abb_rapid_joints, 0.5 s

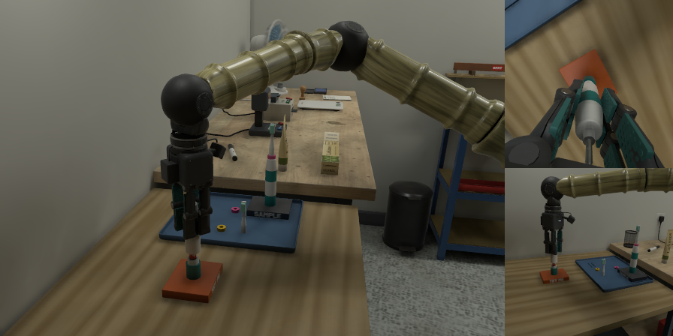R joints 120 27 61 82 -62 -81 -163, 847 -107 135, 1 -1 -100, -50 87 -1, 26. Torso joints 505. Camera 793 611 514, -8 -93 -35, -100 8 1
MoveAbsJ [120.1,26.7,60.7,82.3,-61.8,-80.7,-163.4], vmax, fine, tool0;
g_MoveTo 26.2;
Set_torso [505.3];

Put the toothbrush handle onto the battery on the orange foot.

MoveAbsJ [119.9,26.3,58.7,82.9,-61.4,-78.5,-156.4], vmax, fine, tool0;
g_MoveTo 20.5;
